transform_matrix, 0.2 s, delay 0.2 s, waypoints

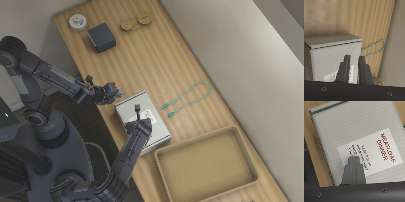R 448 9 110, 7 43 -90, 99 -17 0, 0. L 420 143 190, 67 6 -74, 74 7 67, 14. Base. Camera 305 -428 1571, 16 33 -93, 92 -38 2
right matrix: 0.151 0.986 0.073 0.448 0.885 -0.167 0.434 0.009 0.440 -0.001 -0.898 0.110; gripper: 0.000
left matrix: -0.095 0.738 0.668 0.420 0.995 0.072 0.063 0.143 -0.002 0.671 -0.741 0.190; gripper: 0.014
base: 0.000 0.000 0.000

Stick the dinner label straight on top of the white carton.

right matrix: 0.151 0.986 0.070 0.439 0.884 -0.167 0.436 0.008 0.442 -0.004 -0.897 0.096
left matrix: -0.095 0.738 0.668 0.421 0.995 0.071 0.064 0.142 0.000 0.671 -0.741 0.190
